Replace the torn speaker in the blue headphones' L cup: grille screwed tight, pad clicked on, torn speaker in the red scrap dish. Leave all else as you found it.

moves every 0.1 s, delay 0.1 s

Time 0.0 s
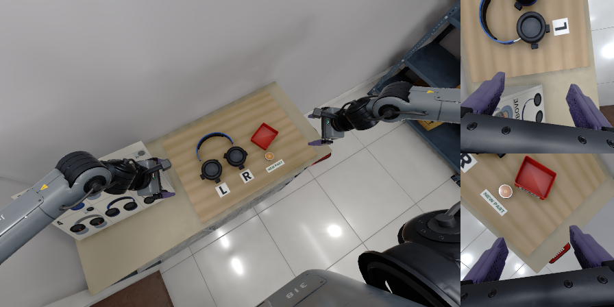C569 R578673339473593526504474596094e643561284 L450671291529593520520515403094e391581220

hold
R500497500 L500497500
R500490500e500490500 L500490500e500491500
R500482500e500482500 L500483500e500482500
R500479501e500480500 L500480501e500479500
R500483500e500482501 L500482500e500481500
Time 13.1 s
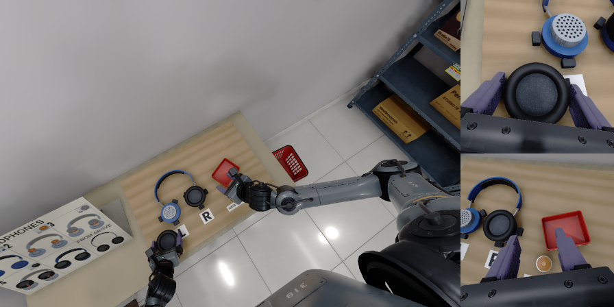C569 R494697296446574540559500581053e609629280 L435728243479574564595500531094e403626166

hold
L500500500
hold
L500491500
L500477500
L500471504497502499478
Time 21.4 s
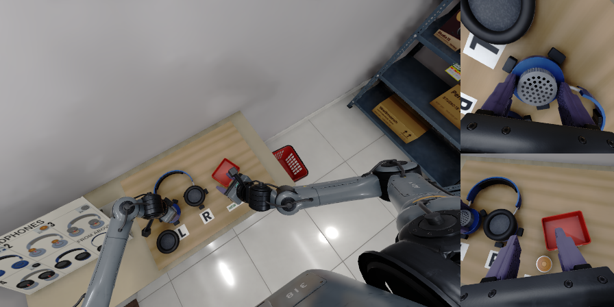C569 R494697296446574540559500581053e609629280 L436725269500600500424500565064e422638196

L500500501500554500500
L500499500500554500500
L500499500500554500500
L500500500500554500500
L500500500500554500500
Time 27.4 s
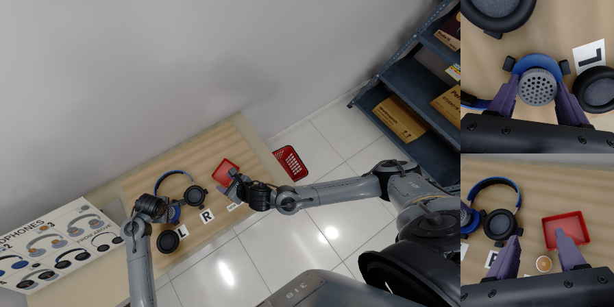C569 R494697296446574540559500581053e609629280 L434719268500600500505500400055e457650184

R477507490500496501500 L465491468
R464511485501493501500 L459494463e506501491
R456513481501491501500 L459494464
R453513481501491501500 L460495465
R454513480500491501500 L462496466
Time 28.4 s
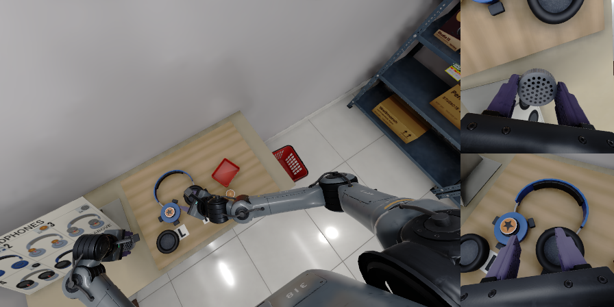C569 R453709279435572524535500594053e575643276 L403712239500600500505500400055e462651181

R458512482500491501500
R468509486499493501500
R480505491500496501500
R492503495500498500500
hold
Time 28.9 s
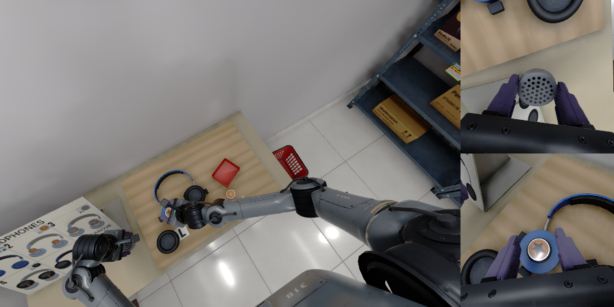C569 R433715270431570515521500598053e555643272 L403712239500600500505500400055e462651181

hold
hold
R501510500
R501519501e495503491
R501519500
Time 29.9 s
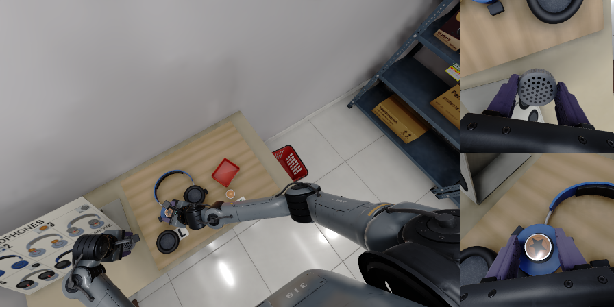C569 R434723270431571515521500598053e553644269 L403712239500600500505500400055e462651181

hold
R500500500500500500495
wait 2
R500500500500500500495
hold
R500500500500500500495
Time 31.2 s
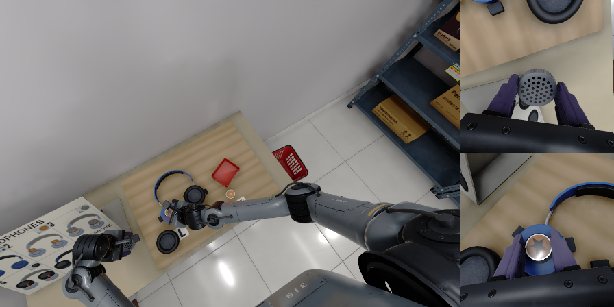C569 R434722270431571515521500598038e553644269 L403712239500600500505500400055e462651181

R502476502500501500500
R513473511500505500500
R525476520500509500500
R536487528500512500500
R541498532500513500500
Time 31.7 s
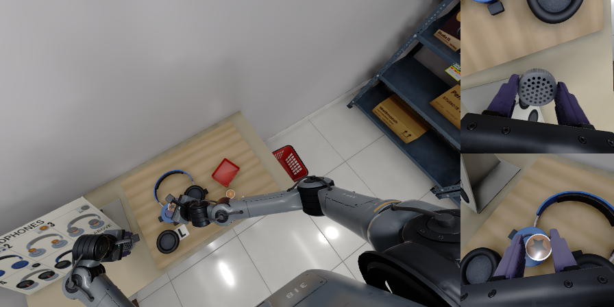C569 R441711276433571521530500595038e562644273 L403712240500600500505500400055e462651181

R543504533500514500500e534499501
R544505533501515500500e533498498
R544505533501515500500e530497500
R543504534500515500500e528495501
R543504534500514500500e527494501
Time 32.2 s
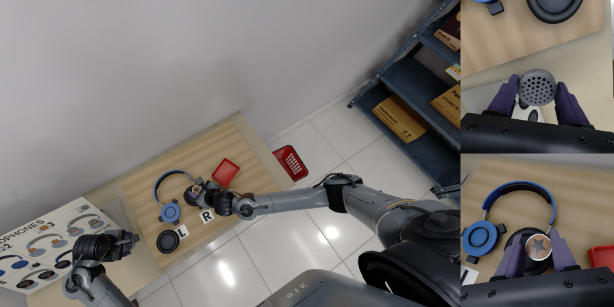C569 R465713294441571539555500584038e581642275 L403712239500600500505500400055e462651181

R543505533501512500500
R543506532501509500500
R541505532500507500500
R534505527500504500500
R525504520
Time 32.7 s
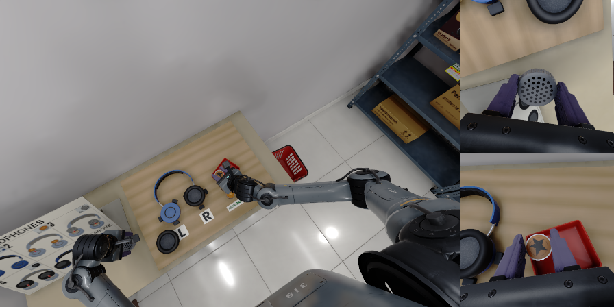C569 R489715312449571549569500572038e595638277 L403712240500600500505500400055e462651181

R513502511
hold
hold
hold
hold
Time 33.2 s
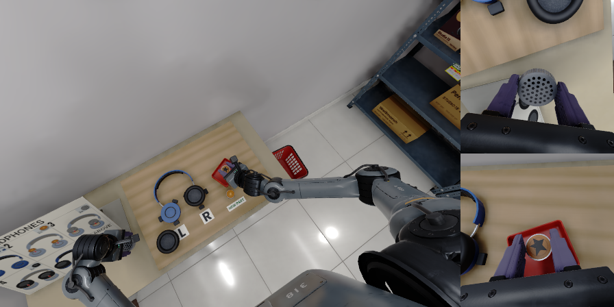C569 R493716316449570550570500572038e600635278 L403712239500600500505500400055e462651181

hold
R500508500
R501516499
R501518499
R501517500
R500515500
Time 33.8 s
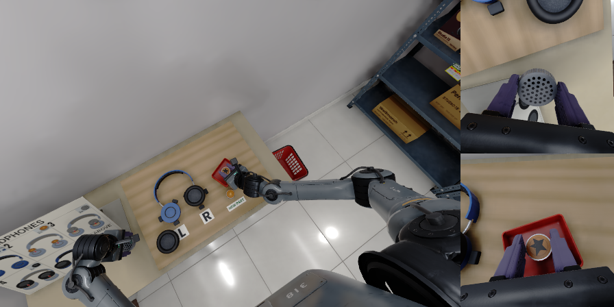C569 R494722316449570550570500572038e598636277 L403712239500600500505500400055e462651181

R500512500500500500510
R500507500500500500508
hold
hold
hold
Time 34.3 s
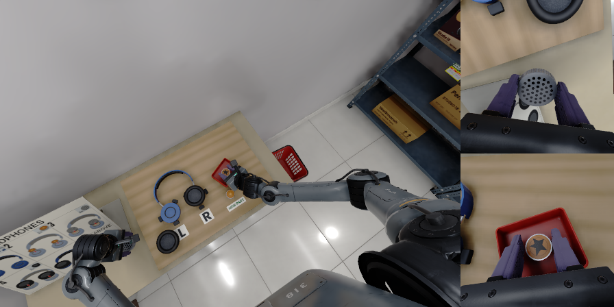C569 R494727316449570550570500572048e595638276 L403712239500600500505500400055e462651181

hold
hold
hold
R500486500
R501472498499501500509
R503470488499503500500
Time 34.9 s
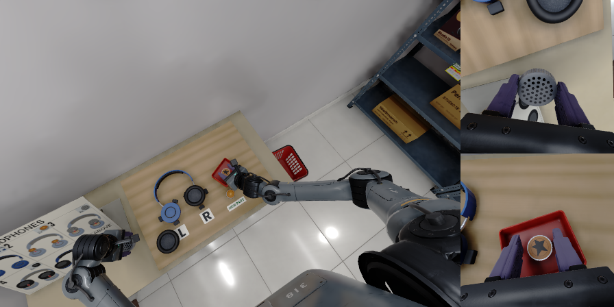C569 R494722316449570550570500572046e596637277 L403712239500600500505500400055e462651181

R504476474500504500500
R506490460500506500500
R507501456500508500500
R506506462500507500500
R504505473501505500500
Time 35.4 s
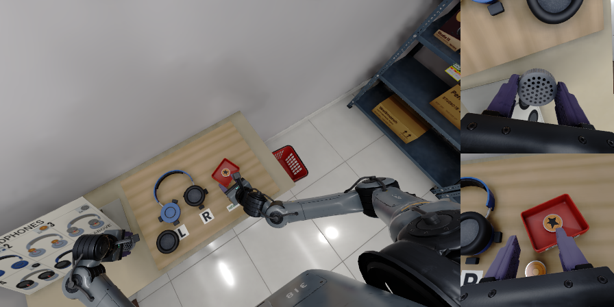C569 R497715297455571554578501563055e600639269 L403712239500600500505500400055e462651181

R502502486
R500501495500501500500
hold
hold
R501506498500492500500
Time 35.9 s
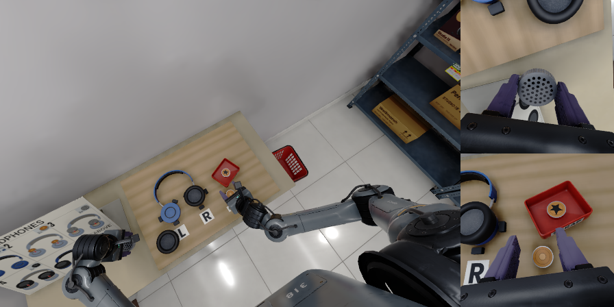C569 R497716293457571556579500561055e599641267 L403712240500600500505500400055e462651181

R502513496500485500500
R504516497500483500500
R503517496500484500500
R502519496500489500500
R501518497500494500500
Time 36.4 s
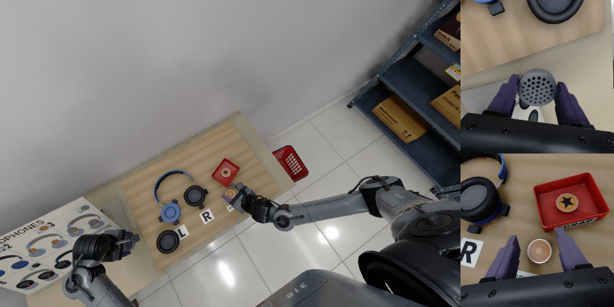C569 R499724292444571544562500579055e603637272 L403712240500600500505500400055e462651181

R500510499
R500503500
hold
hold
R500500500500500500495
hold
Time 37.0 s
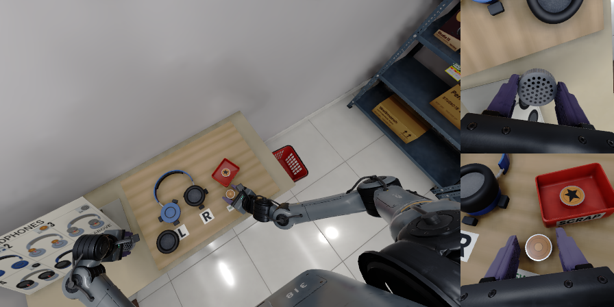C569 R499728291443570542559500581055e602637272 L403712239500600500505500400055e462651181

hold
hold
R500500500500500500495
hold
R500500500500500500495
hold
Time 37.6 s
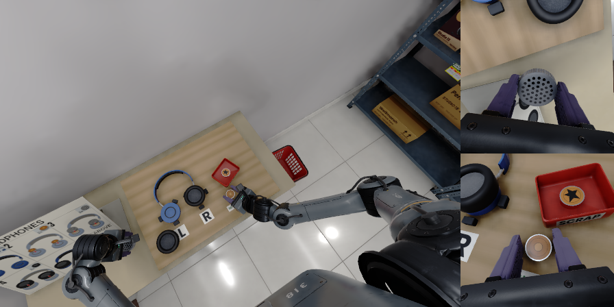C569 R499728291443570542559500581046e602637272 L403712239500600500505500400055e462651181

R500500500500500500495
hold
R500498500
R500488500
R500476500499500500495
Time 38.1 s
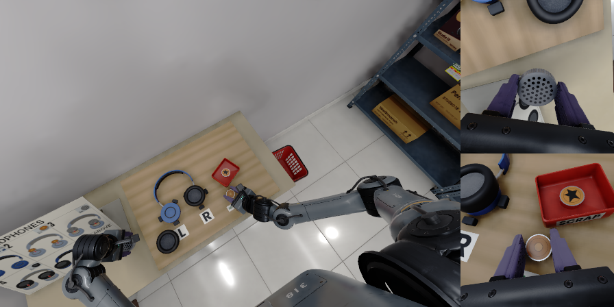C569 R499727291443570542559500581039e602637272 L403712239500600500505500400055e462651181

R500463501
R497457500500499500500
R483465495501497500500
R467479489500494500500
R455491485500492501500
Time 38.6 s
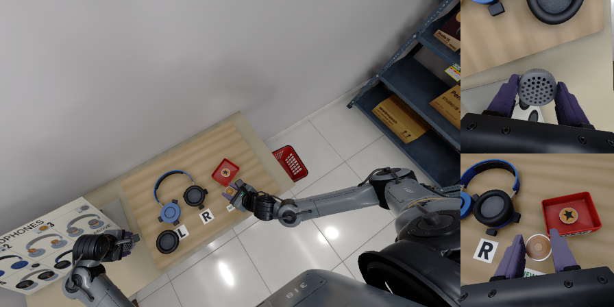C569 R496709290442571540557500582038e608632276 L403712240500600500505500400055e462651181

R453499485500491500500 L499500500
R452501484500491500500
R452501485500491500500e464514497
R452502484500491500500
R453502484499491500500
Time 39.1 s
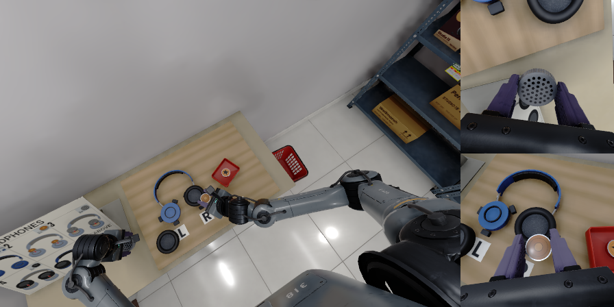C569 R470708282436571531543500590038e590640276 L403712240500600500505500400055e462651181

R453501484499491500500
R453502485500491500500
R454504485500491500500
R458507486500492500500
R469514490500495500500
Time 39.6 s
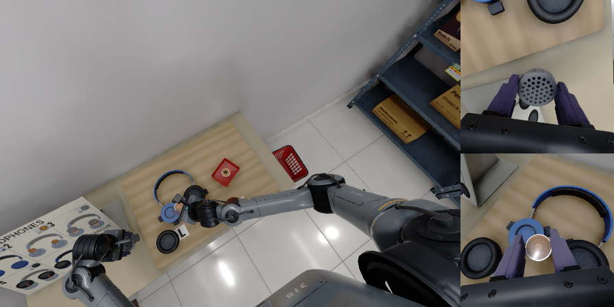C569 R444709273432571519527500596038e567643275 L403712239500600500505500400055e462651181

R481520493500497500500
R490522496e484502489
R495519498e489502490
R498512499e495501494
hold
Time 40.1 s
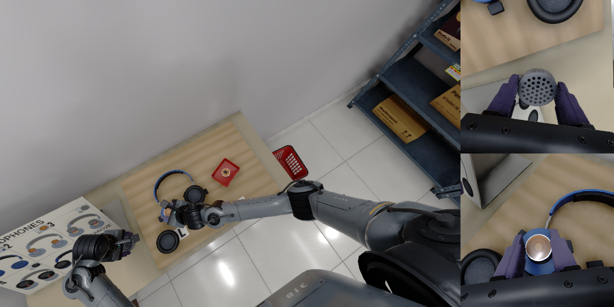C569 R433719270431571515522500598038e554644270 L403712239500600500505500400055e462651181

hold
hold
R501502500
R501504500
R500505500
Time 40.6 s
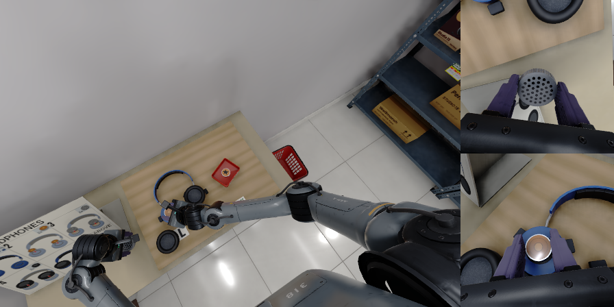C569 R433721270431571515522500598038e554644269 L403712240500600500505500400055e462651181

R500504500
R500503500
R500503500
hold
hold
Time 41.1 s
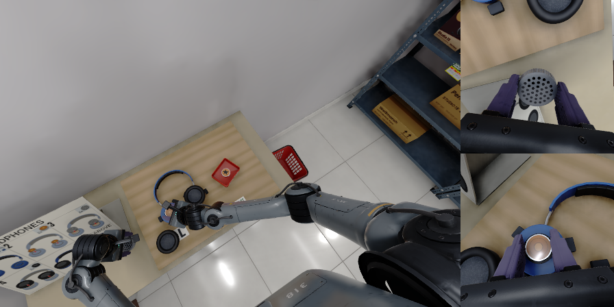C569 R433722270431571516522500598038e553644269 L403712240500600500505500400055e462651181

R500501500500499500513
hold
hold
hold
hold
hold
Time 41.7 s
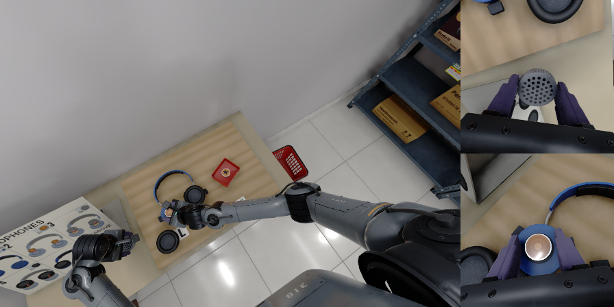C569 R434723270431571515521500598051e553644269 L403712239500600500505500400055e462651181

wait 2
R500486500
R502471501500501500540
R512466506500503500540
R524468510499505499540
R535477515499507499540
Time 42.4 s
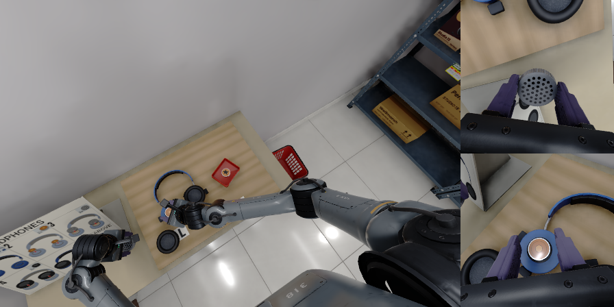C569 R435712271431571516523500597051e558644273 L403712240500600500505500400055e462651181

R542486518500508499540e541498506 L502500501
R545491520500509499531e542496504 L509501508
R546492519500509499500e541493504 L518503516
R546491521500509499500 L525504523
R546492520499510499500 L531504528
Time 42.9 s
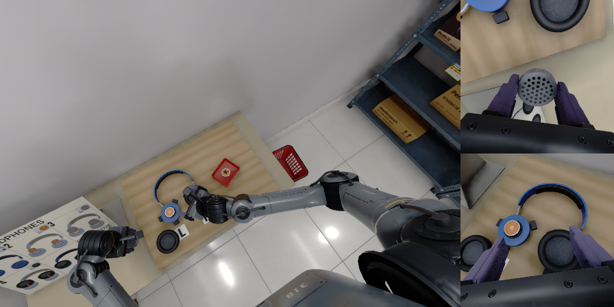C569 R458704280436572526538500593094e580641277 L407712243500600500505500400055e462651180

R545492520499510499500 L534504531
R545491519500509499500 L534504531
R544491519500509499500 L534505531
R542492518499508499500 L534505530
R532494514500506499500 L529507527
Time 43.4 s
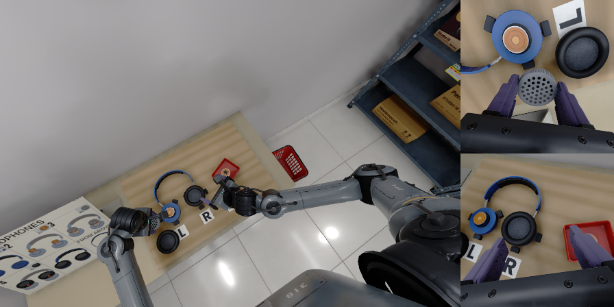C569 R483699291443574536554500584094e601634279 L425715259500600500505500400055e459651181

R521496509500504499500 L523509522
R509498503 L513513512
R503500501500501500500 L506515505e487499503
L501510501
L499503500
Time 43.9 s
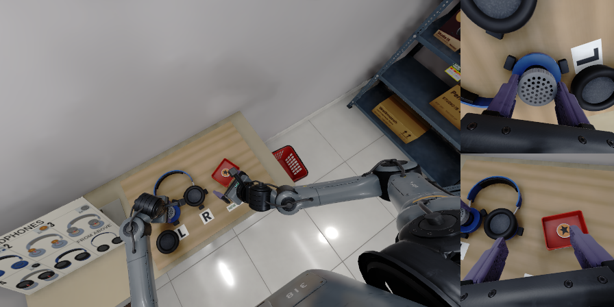C569 R494697295446574539559500581094e609629280 L436721269500600500505500400055e453650185

hold
hold
hold
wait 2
R499500500
hold
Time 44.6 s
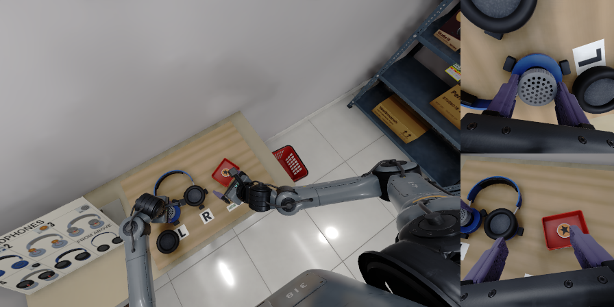C569 R494697295446574539559500581094e609629280 L436722269500600500505500400055e453650186

hold
hold
L500502500
L500505500
L500506500
L500506500
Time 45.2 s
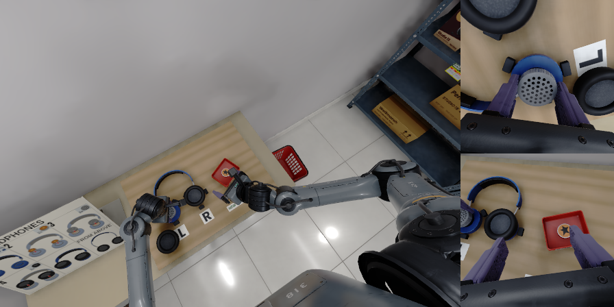C569 R493697295446574539559500581094e609629280 L436723269500600500505500400055e452650186

L500505501
L500503501
hold
hold
L500501500500523500500
L500501500500546500500
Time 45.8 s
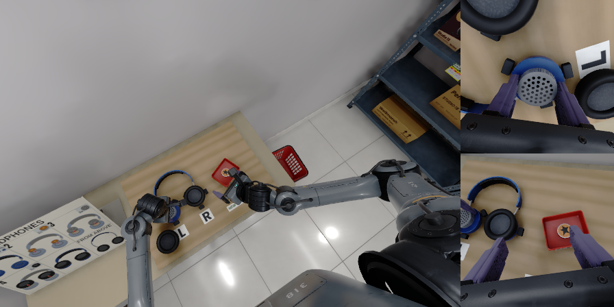C569 R493697295446574539559500581094e609629280 L436725269500600500505500400055e451650186

L500501500500554500500e474494508
L500501500500555500500
L500501500500555500500
L500501500500555500500
L500501500500555500500
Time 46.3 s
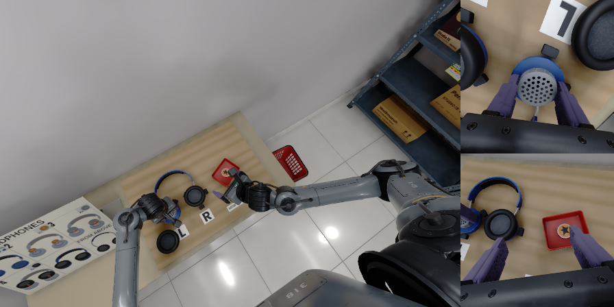C569 R493697295446574539559500581094e609629280 L436725269500600500421500438055e438646190

L500501500500555500500
L500501500500555500500
L500501500500555500500
L500501500500555500500
L500501500500555500500
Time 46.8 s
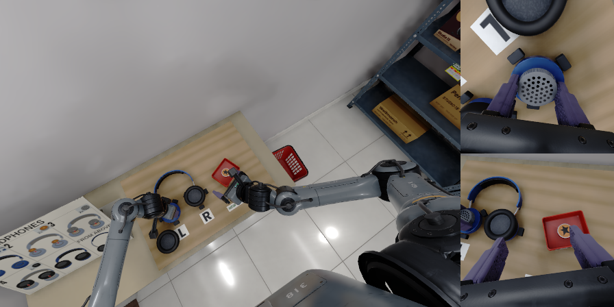C569 R493697295446574539559500581094e609629280 L436725269500600500407500537055e424640196

L500501500500555500500
L500501500500555500500
L500501500500555500500
L500501499500555500500
L500501499500554500500
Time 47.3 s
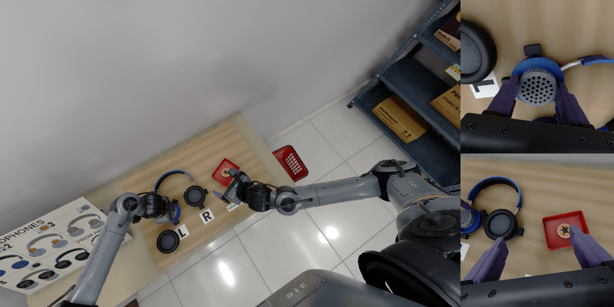C569 R493697295446574539559500581094e609629280 L436725269500600500486500599055e414632201

L500501499500554500500
L500501499500554500500
L500501499500555500500
L500501499500555500500
L500501499500554500500
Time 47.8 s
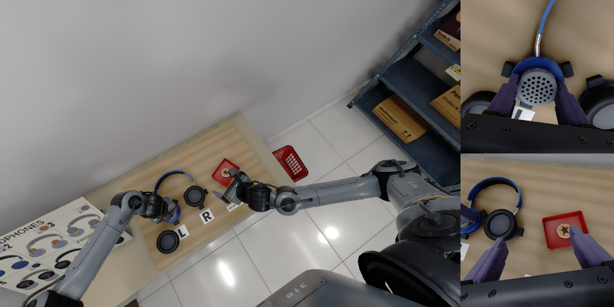C569 R493697295446574539559500581094e609629280 L436725269500600500579500562055e408624207

L500501499500554500500
L500501499500551500510
L500501499500532500509
L500501499500511500500
hold
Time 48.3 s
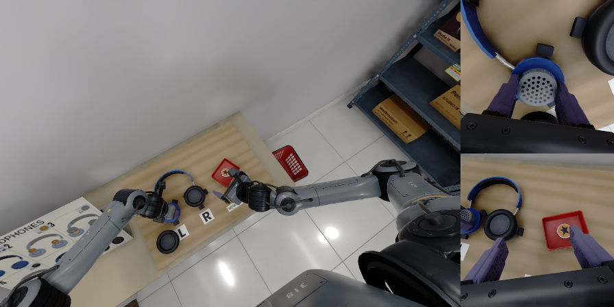C569 R493697296446574540559500581094e609629280 L436725269500600500597500477057e405618213

hold
hold
hold
hold
hold
L500500500500479500500
